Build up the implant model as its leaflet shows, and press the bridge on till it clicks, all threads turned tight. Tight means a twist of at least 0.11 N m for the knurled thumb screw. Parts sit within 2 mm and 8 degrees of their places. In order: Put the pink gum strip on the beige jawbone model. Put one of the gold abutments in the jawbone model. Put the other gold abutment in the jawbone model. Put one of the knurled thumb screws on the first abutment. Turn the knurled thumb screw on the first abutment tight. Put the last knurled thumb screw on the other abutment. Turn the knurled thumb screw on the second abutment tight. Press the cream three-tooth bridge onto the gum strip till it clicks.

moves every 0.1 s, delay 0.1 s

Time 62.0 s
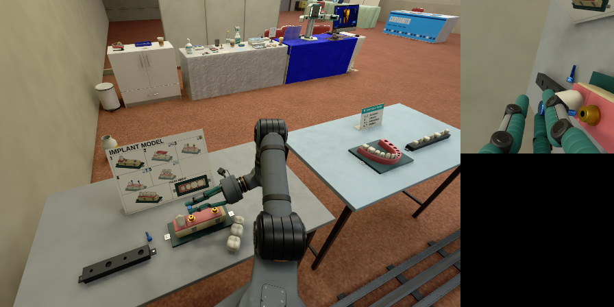C540 R462667371408524470485550585021e530592382

R500506500
R500506500
R500505500
R500506500
R500506500
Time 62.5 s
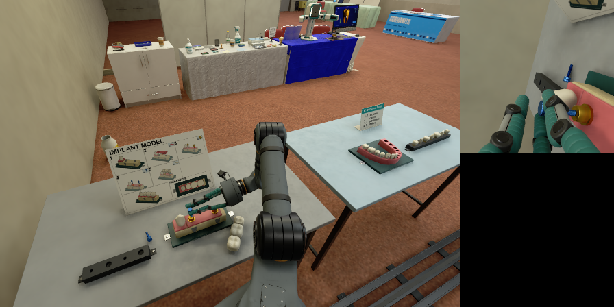C540 R462670371407523470485550585021e530595383

R500500500
hold
hold
hold
hold
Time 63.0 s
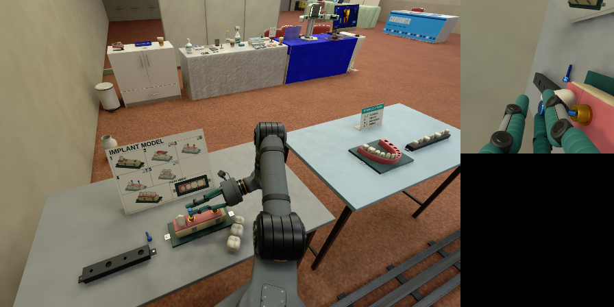C540 R462670371407523470485550585021e530595383

hold
R500493500
R500488500
R500491500
hold
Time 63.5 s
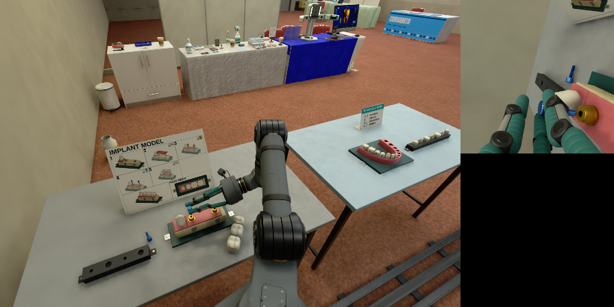C540 R462667371407524471485550585021e530592382

hold
hold
hold
R500502500
R500504500499500501500
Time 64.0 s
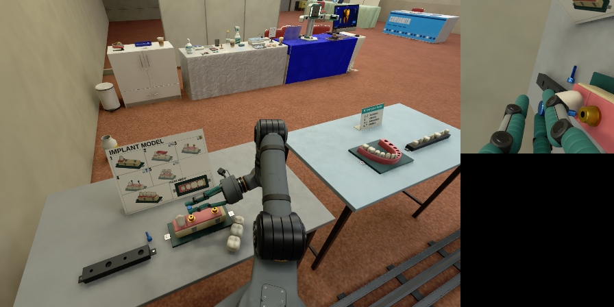C540 R462666371407523470485550585021e530592382

R500506500
R500506500
R500505500
R500505500
R500506501
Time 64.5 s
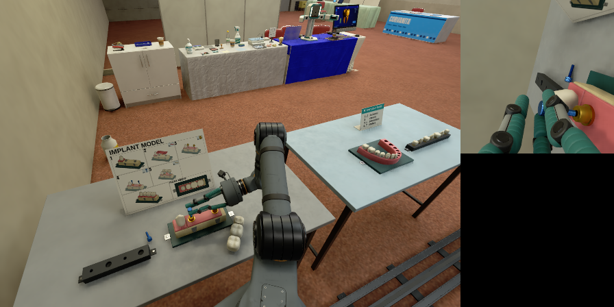C540 R462669371407522470484551585021e530595383

R500506500
R500500500500500500500
R500496501500500500500
R500498500
hold
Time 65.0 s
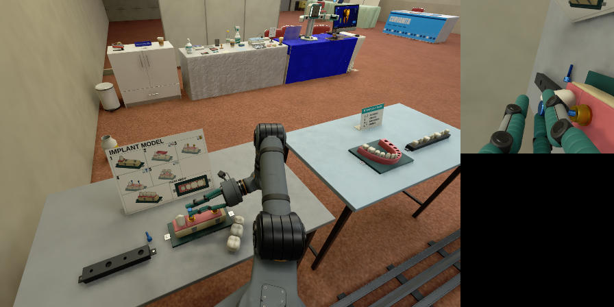C540 R462670371407522470484551585021e530596384

hold
hold
R500493500
R500487500
R501490500
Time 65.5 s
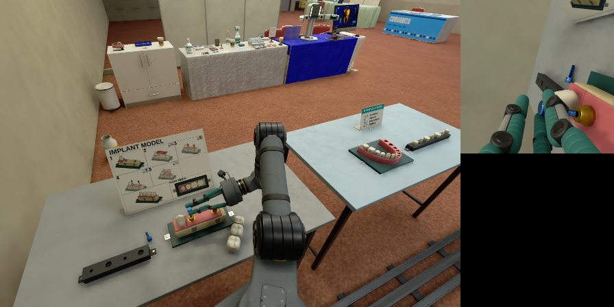C540 R462668371407522470485551585021e530595383

hold
hold
hold
hold
R500502500
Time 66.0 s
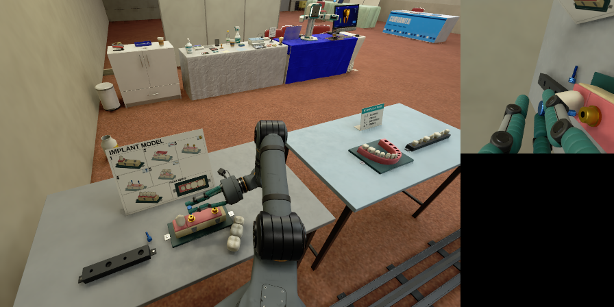C540 R462666371407522470484551585021e530593382

R500504500499500501500
R500505500498500502500
R500506500498500502500
R500506500
R500506500
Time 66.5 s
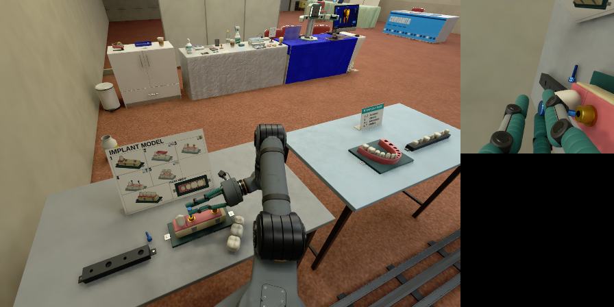C540 R462669371407518469483552583021e531598384

R500505500
R500505500
R500506500
R500506500
R500505500
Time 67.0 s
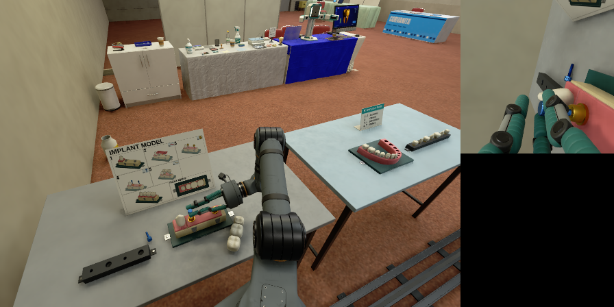C540 R462672371407518469483552583021e531601385

R500505500
R500506500
R500506500
R500505500
R500505500
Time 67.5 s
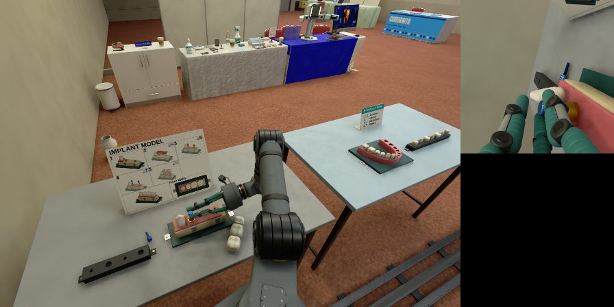C540 R462675371407518469483552583021e531603385

R500506500
R500506501
R500504500
R500502500
hold
